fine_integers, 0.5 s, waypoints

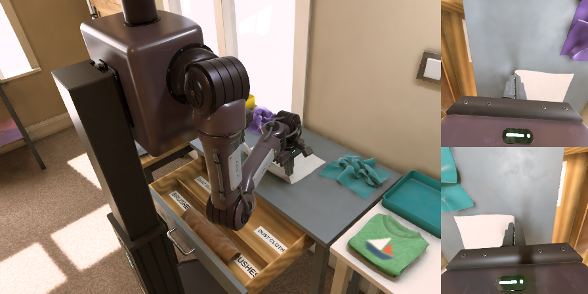R 406 -119 865, 9 0 -100, -100 0 -9, 2. L 409 138 869, 9 0 -100, 100 0 9, 2. Base. Camera -241 -682 1613, 45 67 -59, 79 -61 -10
40640,-11948,86520,-21786,21726,-969,190,40858,13797,86894,21732,21778,899,183,0,0,0

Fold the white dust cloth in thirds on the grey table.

44980,-12174,85771,-21892,21827,-724,371,45812,13723,86039,21861,21892,660,356,-3,-4,-1
